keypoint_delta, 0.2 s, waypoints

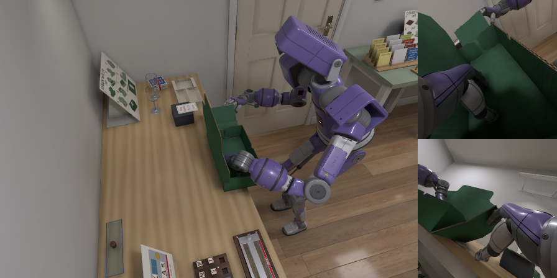R 90 956 1133, -58 45 -67, -30 -89 -34, 74, tips 15 2 125, 21 90 126, 4 91 125, -12 92 122. L 96 1003 776, -1 100 1, 35 1 -94, 67, tips 16 -5 124, 21 -86 125, 4 -86 125, -13 -88 122. Base. Camera 1820, -2 71 70, 100 2 0

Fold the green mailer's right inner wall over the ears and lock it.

R481473476512488486526522492t500510500i500489500m500488500r500489500 L501513498500499505503500496t499496501i501500500m499500501r500500500 B500500500
